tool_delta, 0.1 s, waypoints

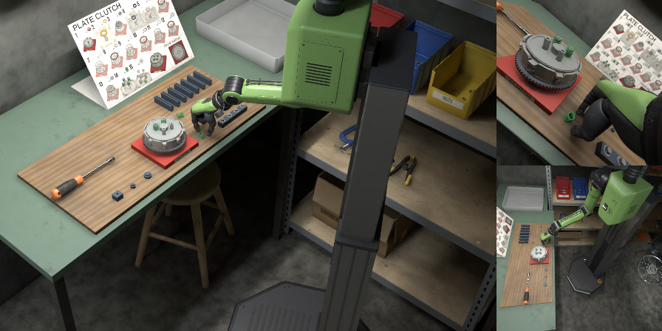R -91 1433 1669, 1 100 0, -85 1 52, 14, tips 14 27 124, 15 67 128, 6 43 74, -10 41 66. Base. Camera 2317, 3 69 73, 100 -4 0

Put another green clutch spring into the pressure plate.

R500500500500500500503t500498500i500502497m500500501r500500499
